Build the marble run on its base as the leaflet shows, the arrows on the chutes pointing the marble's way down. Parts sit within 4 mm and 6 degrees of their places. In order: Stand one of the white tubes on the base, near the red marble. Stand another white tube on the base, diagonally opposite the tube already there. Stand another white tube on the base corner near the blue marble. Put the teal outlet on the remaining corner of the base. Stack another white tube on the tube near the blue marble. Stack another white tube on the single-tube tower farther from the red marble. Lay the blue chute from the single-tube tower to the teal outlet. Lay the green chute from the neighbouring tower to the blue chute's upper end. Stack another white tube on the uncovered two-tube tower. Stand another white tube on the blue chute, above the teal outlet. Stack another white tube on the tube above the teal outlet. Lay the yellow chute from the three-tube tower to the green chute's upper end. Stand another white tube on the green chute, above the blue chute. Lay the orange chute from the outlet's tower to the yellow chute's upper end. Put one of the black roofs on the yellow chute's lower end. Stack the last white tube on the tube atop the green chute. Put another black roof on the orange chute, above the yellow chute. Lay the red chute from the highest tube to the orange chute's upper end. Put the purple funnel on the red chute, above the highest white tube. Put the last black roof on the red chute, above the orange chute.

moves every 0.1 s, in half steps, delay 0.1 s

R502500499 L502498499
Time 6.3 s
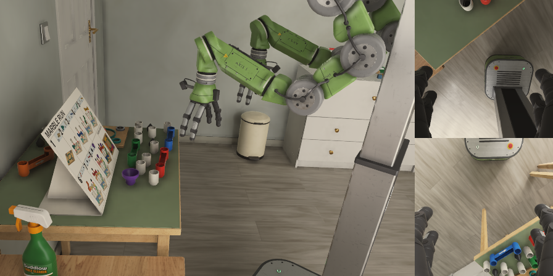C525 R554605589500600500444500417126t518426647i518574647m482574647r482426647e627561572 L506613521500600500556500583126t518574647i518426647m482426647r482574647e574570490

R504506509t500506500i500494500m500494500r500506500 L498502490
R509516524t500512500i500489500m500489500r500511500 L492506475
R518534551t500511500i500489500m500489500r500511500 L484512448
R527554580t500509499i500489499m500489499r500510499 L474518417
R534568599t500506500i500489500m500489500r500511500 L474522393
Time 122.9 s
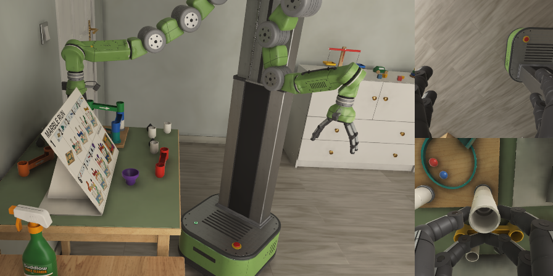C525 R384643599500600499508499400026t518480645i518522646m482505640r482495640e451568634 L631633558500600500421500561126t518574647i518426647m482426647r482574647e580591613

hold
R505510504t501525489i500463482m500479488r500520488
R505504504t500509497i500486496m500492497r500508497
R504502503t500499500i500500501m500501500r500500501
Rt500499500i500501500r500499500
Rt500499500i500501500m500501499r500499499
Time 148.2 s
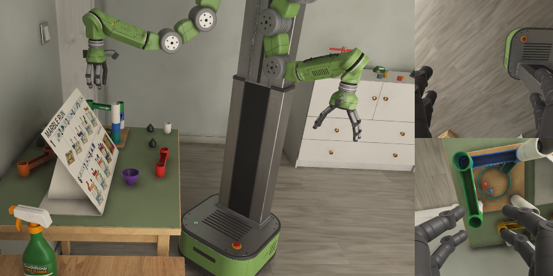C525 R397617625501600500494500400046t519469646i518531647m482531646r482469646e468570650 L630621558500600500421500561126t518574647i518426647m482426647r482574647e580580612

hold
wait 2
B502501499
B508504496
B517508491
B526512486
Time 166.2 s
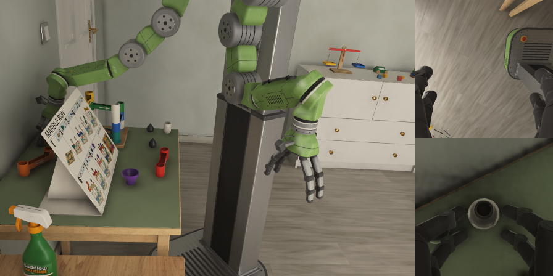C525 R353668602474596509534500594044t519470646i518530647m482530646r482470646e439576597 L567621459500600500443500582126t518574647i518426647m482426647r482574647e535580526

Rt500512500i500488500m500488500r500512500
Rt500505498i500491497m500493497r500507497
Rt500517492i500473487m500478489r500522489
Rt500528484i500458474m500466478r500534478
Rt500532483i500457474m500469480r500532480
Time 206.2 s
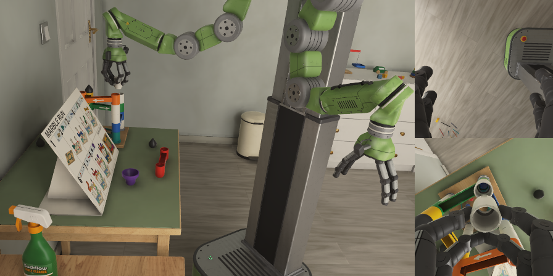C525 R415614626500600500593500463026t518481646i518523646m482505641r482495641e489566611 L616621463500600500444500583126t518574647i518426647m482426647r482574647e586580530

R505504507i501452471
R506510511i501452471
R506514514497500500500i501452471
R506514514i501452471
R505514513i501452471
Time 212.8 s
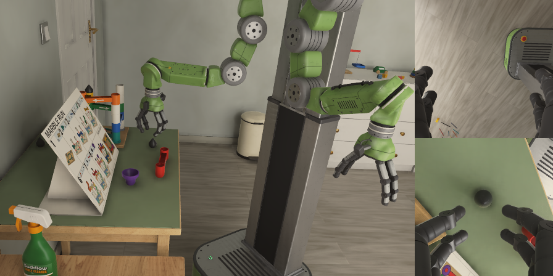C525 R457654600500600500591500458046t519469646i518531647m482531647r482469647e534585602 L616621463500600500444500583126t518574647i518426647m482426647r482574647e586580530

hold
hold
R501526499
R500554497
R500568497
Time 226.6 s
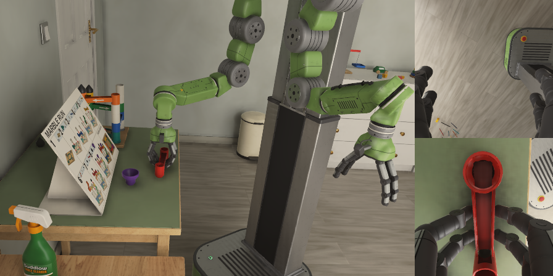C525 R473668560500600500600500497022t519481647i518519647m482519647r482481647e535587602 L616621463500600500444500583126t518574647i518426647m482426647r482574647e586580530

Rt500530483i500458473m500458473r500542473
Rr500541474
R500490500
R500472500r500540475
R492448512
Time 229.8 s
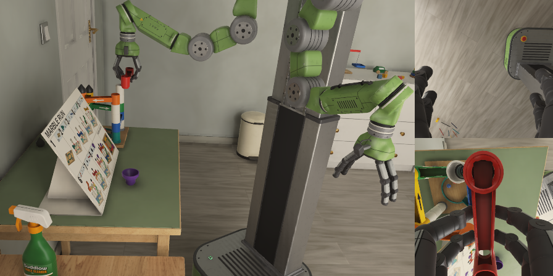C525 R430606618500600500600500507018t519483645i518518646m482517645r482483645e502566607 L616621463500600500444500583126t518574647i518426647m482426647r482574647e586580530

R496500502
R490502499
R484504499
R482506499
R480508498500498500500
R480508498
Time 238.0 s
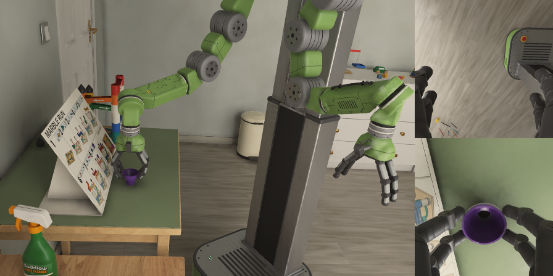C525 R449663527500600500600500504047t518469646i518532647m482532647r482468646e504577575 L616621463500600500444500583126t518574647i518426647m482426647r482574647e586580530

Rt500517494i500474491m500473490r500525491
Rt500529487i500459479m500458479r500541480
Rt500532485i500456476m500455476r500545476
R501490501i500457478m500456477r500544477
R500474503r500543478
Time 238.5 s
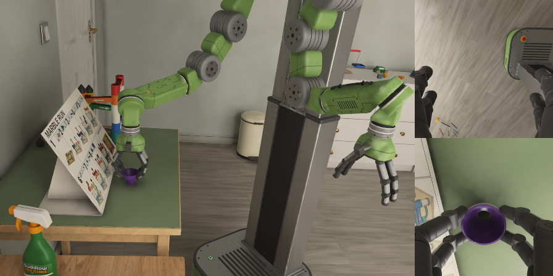C525 R449663527500600500600500504038t519473646i518527645m482527646r482473646e504577575 L616621463500600500444500583126t518574647i518426647m482426647r482574647e586580530

R499450516t499530487
R495426538
R490414564
R485414584
R485420597
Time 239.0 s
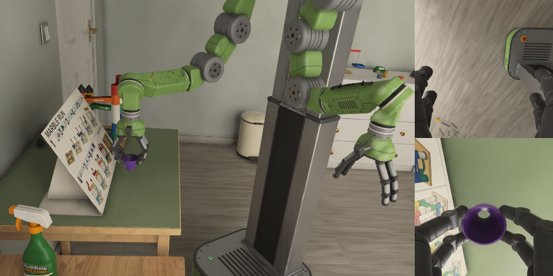C525 R448650534500600500600500504037t519473645i518527645m482527646r482473646e509579582 L616621462500600500444500583126t518574647i518426647m482426647r482574647e586580530

R483422601
R483424601
R483424601
R485426603
R485426603
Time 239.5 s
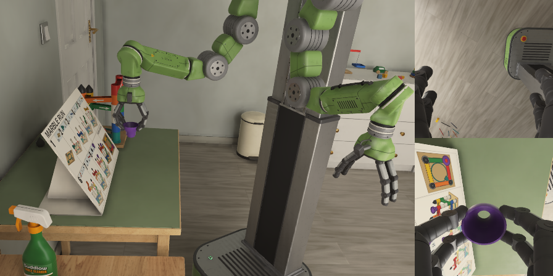C525 R444630559500600499600500504037t519473645i518527645m482527646r482473646e513579592 L616621463500600500444500583126t518574647i518426647m482426647r482574647e586580530

R484424604
R484424604
R482426606e490450523
R479428606e487432523
R472434607e480428525
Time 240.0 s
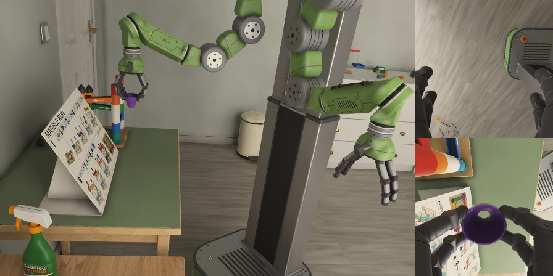C525 R439611585500600499600500504037t519473645i518527645m482527646r482473646e512571598 L616621463500600500444500583126t518574647i518426647m482426647r482574647e586580530

R464442608e469432526
R454450607
R445456604
R441462600
R445466590
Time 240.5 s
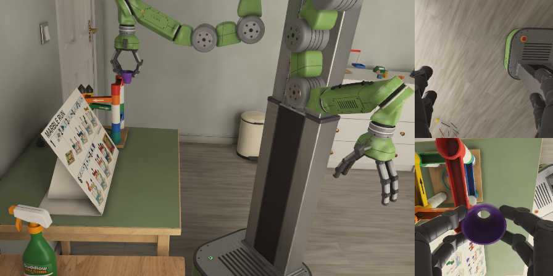C525 R429597612500600499600500504037t519473645i518527645m482527646r482473646e502556605 L616621463500600500444500583126t518574647i518426647m482426647r482574647e586580530

R457472571
R470480548
R484490526
hold
Ri501457478m501456478r501543478
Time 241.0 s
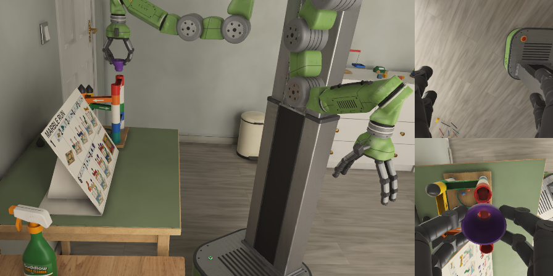C525 R419591628501600500600499504037t519473645i518527645m482527646r482473646e491549612 L616621463500600500444500583126t518574647i518426647m482426647r482574647e586580530

Ri501457478m501456478r501543478
R503496500i501457478m501456478r501543478
R503500503i501457478m501456478r501543478
R503504508i501457478m501456478r501543478
R503508514i502457478m502456478r502543478
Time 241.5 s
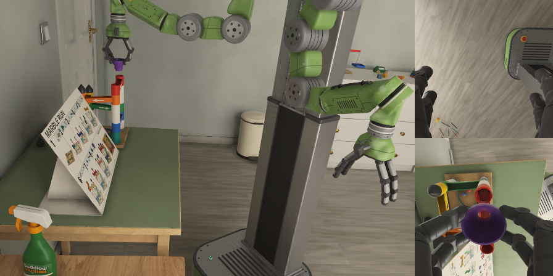C525 R419591628500600500600500504037t519473645i518527645m482527646r482473646e491549612 L616621463500600500444500583126t518574647i518426647m482426647r482574647e586580530

R502508515500502503500i502457478m502456478r502543478
R502510515i502457478m502456478r502543478
R502512515501500501500i502457478m502456478r502543478
R502510515i502457478m502456478r502543478
R503510511i502457478m502456478r502543478
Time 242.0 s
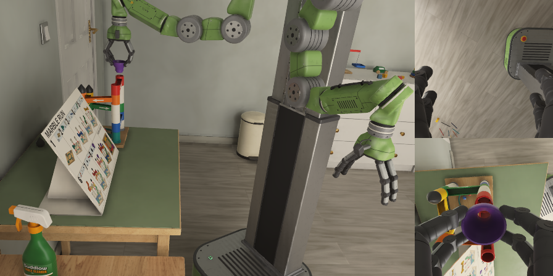C525 R419594631499600500600501503037t519473645i518527645m482527646r482473646e491551613 L616621463500600500444500583126t518574647i518426647m482426647r482574647e586580530

R503510508t498530487i502457478m502456478r502543478
R503508503i502457478m502456478r502543478
R503508500i502457478m502456477r502543478
R503510500i502457478m502456477r502543478
R503514500i502457479m502456478r502543478
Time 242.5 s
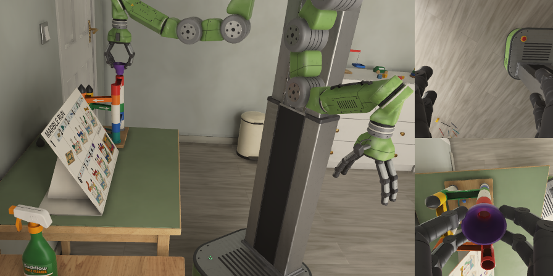C525 R419597634499600501600501504038t519473645i518527645m482527646r482473646e491553614 L616621463500600500444500583126t518574647i518426647m482426647r482574647e586580530

R503514500i502457479m502456478r502543478
R503516500i502457478m502456478r502543478
R504518501i502457478m502456478r502543478
R506518503i502457478m502456478r502543478
Ri502457479m502456478r502543478
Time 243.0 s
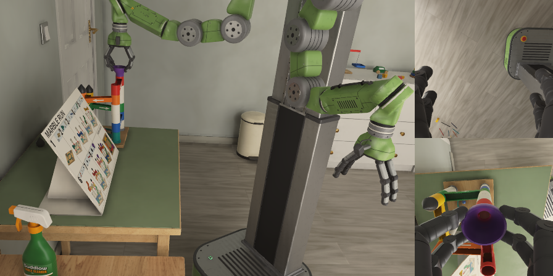C525 R419600634499600501600501504038t519473645i518527645m482528645r482473645e492555614 L616621463500600500444500583126t518574647i518426647m482426647r482574647e586580530

Ri502457479m502456478r502543479
R501518501i502457479m502456478r502543479
Ri502457479m502456478r502543479
R503514500t500516495i501476492m501476492r501524492
R504506501t500499500i500499500m500499500r500501500
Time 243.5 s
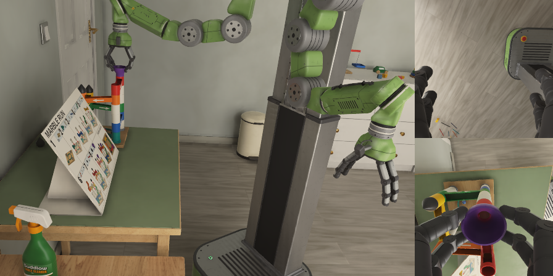C525 R419600634498600501600502504038t519473645i518527645m482528645r482473645e492555614 L616622463500600500444500583126t518574647i518426647m482426647r482574647e586580530

R503504503i500501500m500501500r500499500
R501504501t500499500i500501500m500501500r500499500
R501502501t500499500i500501500m500501500
Rt500498500i500502500m500502500r500499500
Rt500491500i500509500m500509500r500491500
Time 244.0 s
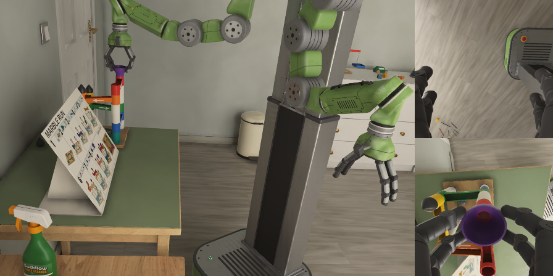C525 R419600634499600501600501504043t519470646i518530646m482530646r482470646e492555614 L616621463500600500444500583126t518574647i518426647m482426647r482574647e586580530

Rt499491501i500511501m500510501r500489501
Ri500508501m500507501r500492501
Ri500503500r500497500
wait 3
R504496498
hold
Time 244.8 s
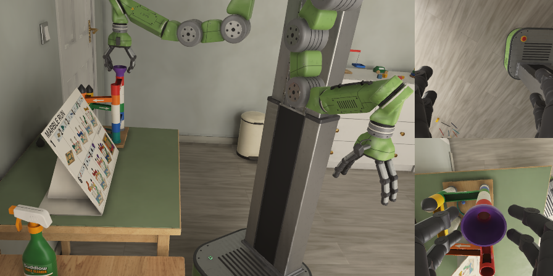C525 R419600634499600501600501504062t518461647i518539646m482540647r482461646e492555614 L616621463500600500444500583126t518574647i518426647m482426647r482574647e586580530

R504498498
hold
hold
hold
R503480500
R506462497
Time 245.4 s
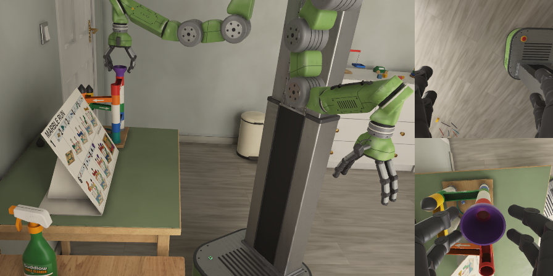C525 R419600634499600501600501504062t518461647i518539646m482540647r482461646e492555614 L616621463500600500444500583126t518574647i518426647m482426647r482574647e586580530

R516456477
R530464452
R547482421
R559502400e565510459
R567520388e573516458
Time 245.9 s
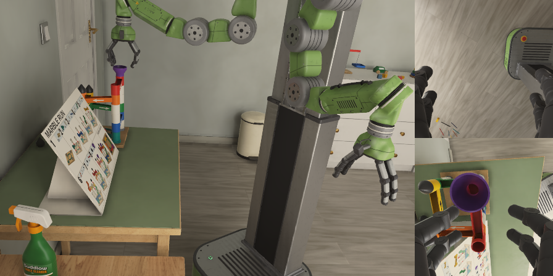C525 R425593622499600501600501504062t518461647i518539646m482540647r482461646e497552610 L616621463500600500444500583126t518574647i518426647m482426647r482574647e586580530

R569528389
R569536389
R567538391
R566540392497500497500
R567538394
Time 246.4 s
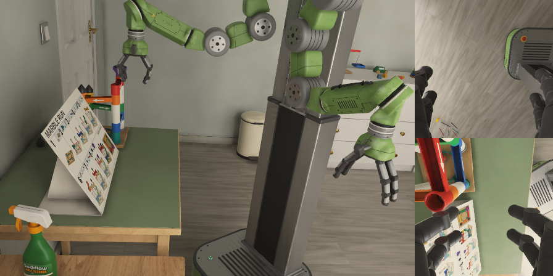C525 R442600594499600502600501504062t518461647i518539646m482540647r482461646e515559601 L616621463500600500444500583126t518574647i518426647m482426647r482574647e586580530

R569538392
R571536392
R576530393
R580526394
R585520398
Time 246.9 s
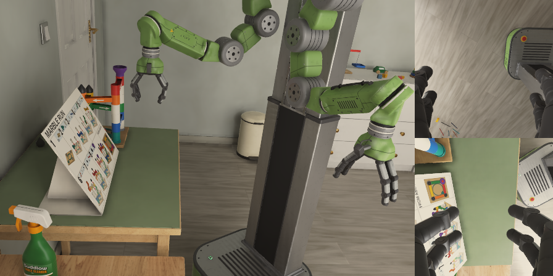C525 R460609566499600501600501504062t518461647i518539646m482540647r482461646e526566598 L616621463500600500444500583126t518574647i518426647m482426647r482574647e586580530

R587516401497500497500
R589512402
R589512405
R585510410
R576508420
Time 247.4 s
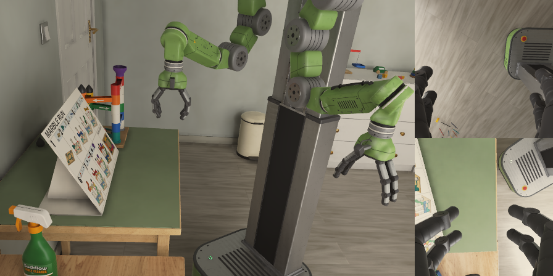C525 R482612542499600501600501504062t518461647i518539646m482540647r482461646e531571597 L616621463500600500444500583126t518574647i518426647m482426647r482574647e586580530

R557504441
R537504463
R518502484
hold
hold
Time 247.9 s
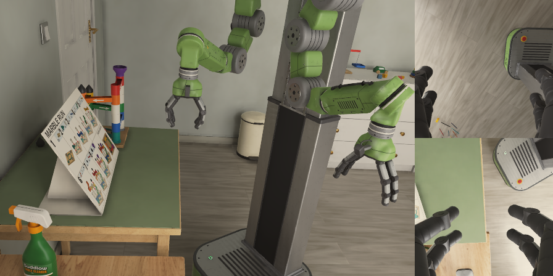C525 R493613530500600501600500504062t518461647i518539646m482540647r482461646e530572594 L616621462500600500444500583126t518574647i518426647m482426647r482574647e586580530

hold
hold
hold
R499502501
hold
hold
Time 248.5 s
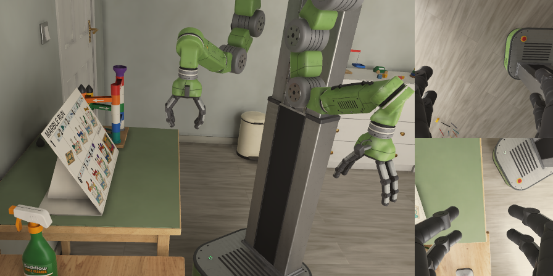C525 R492614530500600500600500504062t518461647i518539646m482540647r482461646e530572594 L616621463500600500444500583126t518574647i518426647m482426647r482574647e586580530

hold
B499498500
B496492500
B493483500
B489473500
B485464500
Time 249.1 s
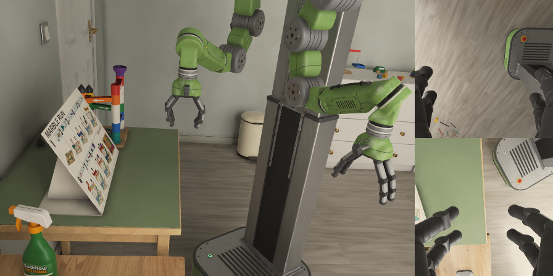C525 R492614534500600501600500504062t518461647i518539646m482540647r482461646e529573597 L616622466500600501444499583126t518574647i518426647m482426647r482574647e585580533

B481456500
B478449500
B476443499
R501498501 B474439499
B473436500
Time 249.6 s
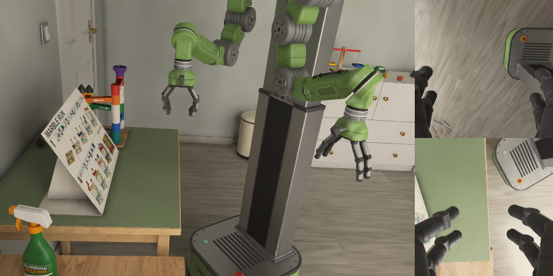C525 R487614558500600500600500504062t518461647i518539646m482540647r482461646e525573622 L611621491500600500444500583126t518574647i518426647m482426647r482574647e580580558

B472434500
B471433500
B471434499
B472436500
B474439500
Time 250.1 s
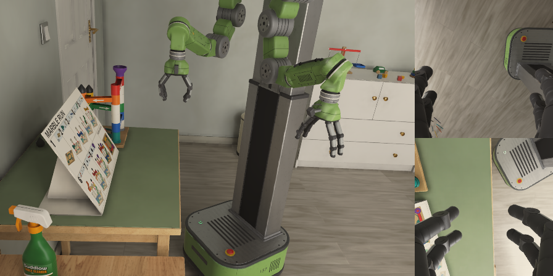C525 R479614598500600500600500504062t518461647i518539646m482540647r482461646e518572658 L603621530500600500445500583126t518574647i518426647m482426647r482574647e574580594

B476444500
B479450499
B482458499
B486465500
B489474500
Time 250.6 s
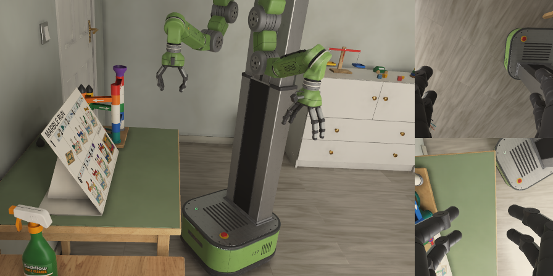C525 R474614627500600500600500503062t518461647i518539646m482540647r482461646e513572687 L598621559500600499445500583126t518574647i518426647m482426647r482574647e568580624

B493483500
B497492500
B499496504
B500493510
B500485519
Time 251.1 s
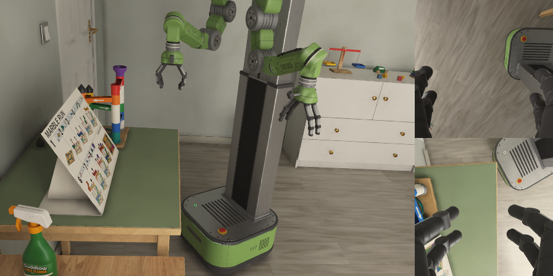C525 R473614633500600500600500504062t518461647i518539646m482540647r482461646e511572696 L597621565500600500444500583126t518574647i518426647m482426647r482574647e566580632

B501477527
B501471535
B501465543
B501459551
B502453557
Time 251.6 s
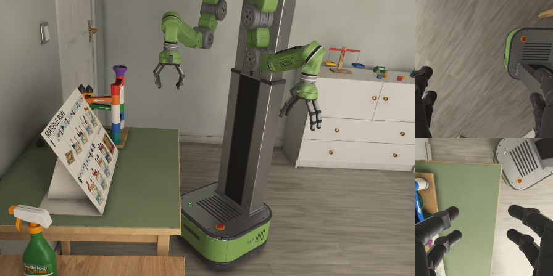C525 R470614634500600500599500516062t518461647i518539646m482540647r482461646e502573700 L601621581500600500435500576126t518574647i518426647m482426647r482574647e563580643

B503449564
B504445569
B504441574
B505437578
B505434583
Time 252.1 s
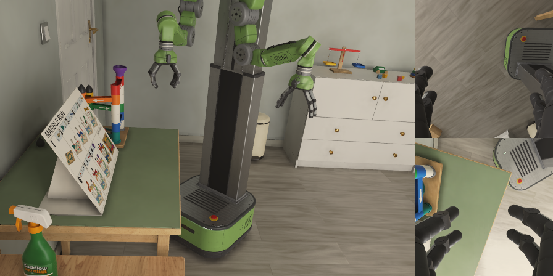C525 R465614634500600500592500539062t518461647i518539646m482540647r482461646e480572706 L605622615500600500419500558126t518574647i518426647m482426647r482574647e553580665

B505432585
B505430587
B506429588
B506429589
B506430588
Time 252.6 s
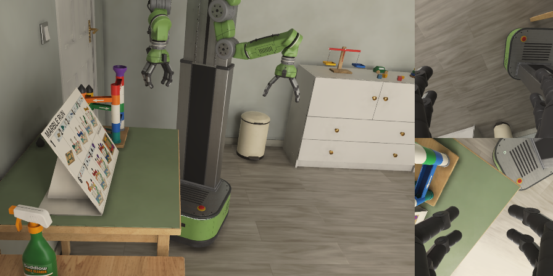C525 R457613634500600500576500565062t518461647i518539646m482540647r482461646e450572707 L597621658500600500405500530126t518574647i518426647m482426647r482574647e533580689

B506430587
B505432584
B505434582
B505438578
B504441573
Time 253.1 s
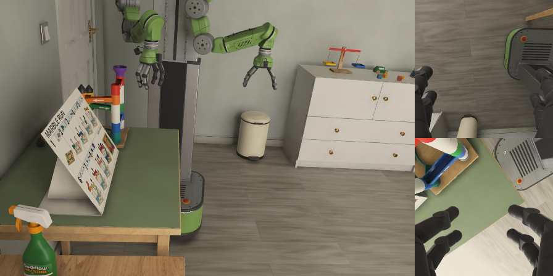C525 R451614631500600500555500583062t518461647i518539646m482540647r482461646e422572698 L578621692500600500400500503126t518574647i518426647m482426647r482574647e506580706

B503446568
B503450563
B503455557
B502460549
B501467541
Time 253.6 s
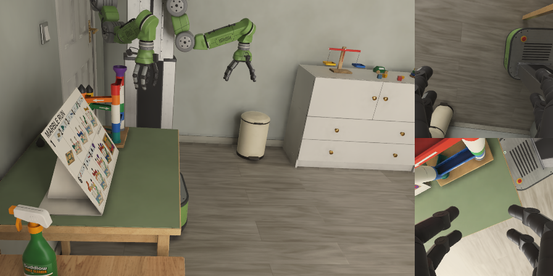C525 R446614627500600500534500594062t518461647i518539646m482540647r482461646e402572685 L556621716500600500402500480126t518574647i518426647m482426647r482574647e482580713

B501473534
B500479527
B500486518
B500492509
hold
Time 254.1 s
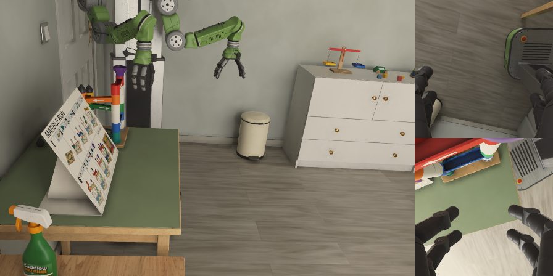C525 R444614624500600500523500597062t518461647i518539646m482540647r482461646e394572678 L543621726500600500405500468126t518574647i518426647m482426647r482574647e470580715

hold
hold
hold
hold
hold
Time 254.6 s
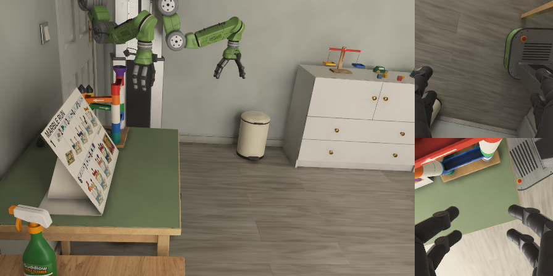C525 R445614624500600500523500597062t518461647i518539646m482540647r482461646e394572677 L543622726500600500405500468126t518574647i518426647m482426647r482574647e470580714

R486486493t500503500i500497500m500497500r500503500
R472474481500504500500t500505500i500495500m500495500r500505500
R448460465499516502500m500495500e493466496
R426450451498528504500t500505500i500495500m500495500r500505500e491448495
R409448440497546505500t500501500i500499500m500499500r500501500e490440493
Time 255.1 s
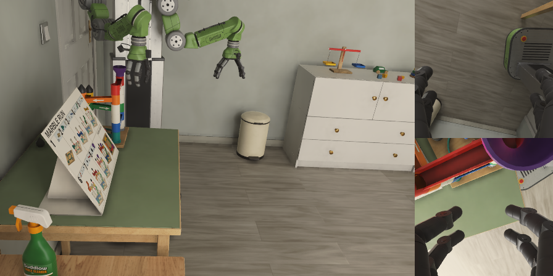C525 R438608619499600500530500596054t518465647i518535646m482535647r482465646e393569677 L543621726500600500405500468126t518574647i518426647m482426647r482574647e470580714

R401458438499562506500t500509498i500487498m500487497r500513498e493448487
R400472442496572507500t500502500i500498500m500497500r500502500e495470484
R404486446495576509500t500508498i500489498m500488497r500511498e496490482
R409498453494578508500t500498501i500503501m500503501r500497501e496500482
R412502457494580508500m500504501e494500481
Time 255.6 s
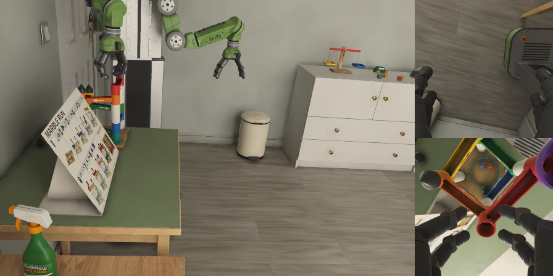C525 R416600606495600500572504569040t518471646i518528646m482527646r482472646e391559674 L543621726500600500405500468126t518574647i518426647m482426647r482574647e470580714

R414506462491578509500e494504481
R416508466491578509500e494514481 Le500500500
R417508473489578508500
R417504478489578508500
R417510482489576508500
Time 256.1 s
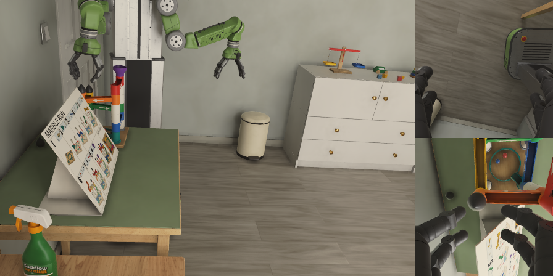C525 R391602595488599499599512499045t518470647i518530646m482531647r482470646e389562669 L543621726500600500405500468126t518574647i518426647m482426647r482574647e470580714

R416518484486576509500
R421532484485576508500
R423548483485578508500
R425564484483576507500
R428576483483576507500
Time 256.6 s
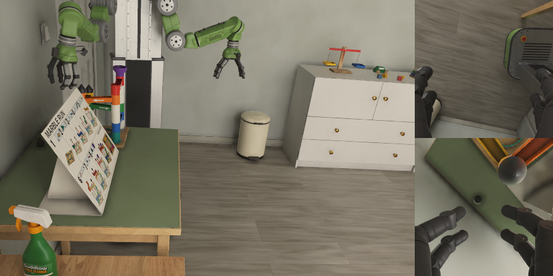C525 R371610591481598499575514435045t518470647i518530646m482531647r482470646e386569665 L543621726500600500405500468126t518574647i518426647m482426647r482574647e470580714

R430588482481574506500e489536495
R431598481481570506500
R436608485483562507500
R441608488484550505500
R450606492487536504500
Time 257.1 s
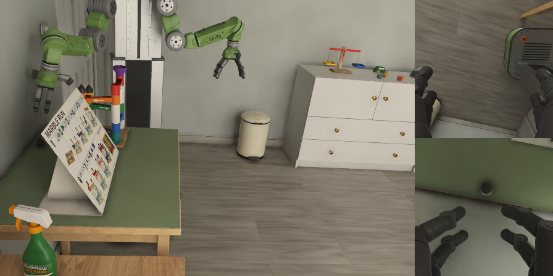C525 R353635586474597499522505403045t518470647i518530646m482531647r482470646e383579662 L543621726500600500405500468126t518574647i518426647m482426647r482574647e470580714

R460594495490524502500
R474570498495512502500
R484542501
R495520502
hold
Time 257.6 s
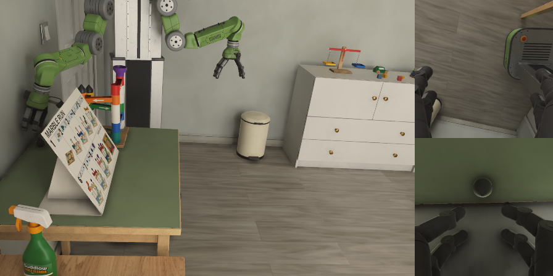C525 R344653585473596499507501400045t518470647i518530646m482531647r482470646e381582660 L543621726500600500405500468126t518574647i518426647m482426647r482574647e470580714

hold
hold
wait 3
R501502503
hold
hold
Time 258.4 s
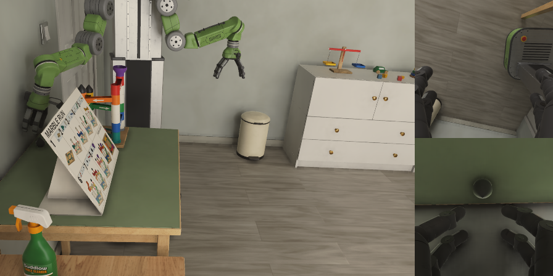C525 R345654585473596498508500400045t518470647i518530646m482531647r482470646e381582660 L543621726500600500405500468126t518574647i518426647m482426647r482574647e470580714

hold
R502524501
R503548504
R503562504500502500500
R501558503498502499500
